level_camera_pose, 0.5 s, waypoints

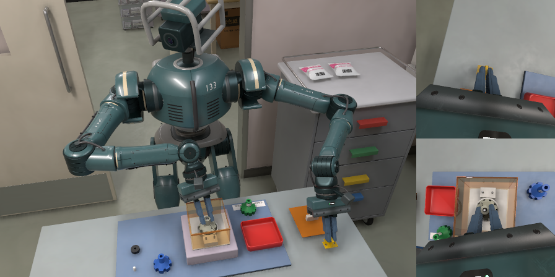R -33 825 712, 21 87 -44, -91 1 -42, 16. L 325 869 669, 8 86 -51, -99 -1 -17, 5. Base. Camera 927, -2 60 80, 100 3 0
R492706428521587456409501458016 L581717417508586449401499483005 B500500500

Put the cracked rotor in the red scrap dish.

R494688428521587456409500458000 L581717417508586449401499483000
